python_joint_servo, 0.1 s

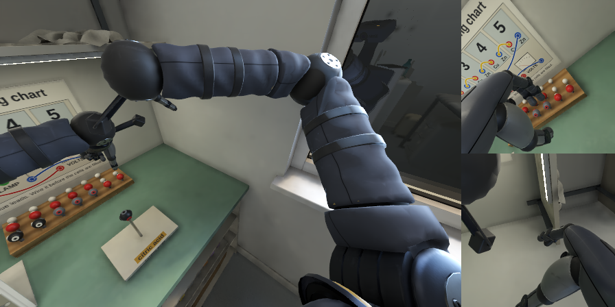R joints 120 25 -90 107 42 -90 46, 596 -79 466, 63 -47 -62, 77 43 47, 96, tips 15 -12 123, 23 106 124, 6 106 125, -10 40 66, -22 39 60. L joints 104 23 -97 89 54 -89 88, 660 114 259, 17 11 -98, -90 -38 -20, 43, tips 15 -18 124, 24 -76 126, 6 -76 125, -10 -40 66, -22 -39 60. Torso joints 711. Base. Head -29 37. Camera 128 -43 586, 69 -39 -60, -49 -87 0
right.servo_j([2.103, 0.442, -1.576, 1.869, 0.738, -1.578, 0.802])
right.gripper.move(0.096)
right.move_thumb(0.015, -0.012, 0.123)
right.move_index(0.023, 0.106, 0.124)
right.move_middle(0.006, 0.106, 0.125)
right.move_ring(-0.010, 0.040, 0.066)
right.move_little(-0.022, 0.039, 0.060)
left.servo_j([1.809, 0.409, -1.691, 1.546, 0.942, -1.547, 1.534])
left.gripper.move(0.043)
left.move_thumb(0.015, -0.018, 0.124)
left.move_index(0.024, -0.076, 0.126)
left.move_middle(0.006, -0.076, 0.125)
left.move_ring(-0.010, -0.040, 0.066)
left.move_little(-0.022, -0.039, 0.060)
torso.move(0.711)
base.move(0.000, 0.000, 0.000)
head.move(-0.512, 0.648)

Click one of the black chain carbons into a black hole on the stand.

right.servo_j([2.106, 0.447, -1.574, 1.878, 0.740, -1.582, 0.804])
right.move_middle(0.005, 0.106, 0.125)
right.move_little(-0.021, 0.039, 0.060)
left.servo_j([1.812, 0.409, -1.690, 1.553, 0.943, -1.552, 1.537])
left.gripper.move(0.044)
left.move_thumb(0.015, -0.017, 0.125)
left.move_little(-0.021, -0.039, 0.060)
base.move(0.000, 0.000, 0.098)
